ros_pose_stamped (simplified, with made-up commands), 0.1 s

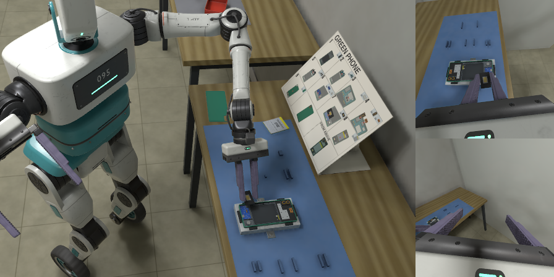R 387 -386 424, 87 -4 -49, -15 -97 -19, 128. L 608 96 72, 47 -39 -79, -64 -77 0, 29. Base. Camera 814 -580 1102, -32 57 -75, 82 57 9
right_pose: {position: {x: 0.3867, y: -0.3863, z: 0.4243}, orientation: {x: -0.854, y: 0.113, z: -0.505, w: 0.044}}
right_gripper: {position: 0.1280}
left_pose: {position: {x: 0.6077, y: 0.0956, z: 0.0719}, orientation: {x: 0.890, y: -0.318, z: 0.306, w: 0.112}}
left_gripper: {position: 0.0291}
base: {forward: 0.0000, left: 0.0000, turn_left: 0.000}

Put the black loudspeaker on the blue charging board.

right_pose: {position: {x: 0.3867, y: -0.3863, z: 0.4244}, orientation: {x: -0.854, y: 0.113, z: -0.505, w: 0.045}}
left_pose: {position: {x: 0.6194, y: 0.0731, z: 0.0629}, orientation: {x: 0.877, y: -0.353, z: 0.302, w: 0.124}}
left_gripper: {position: 0.0270}
base: {forward: -0.0001, left: 0.0000, turn_left: 0.000}
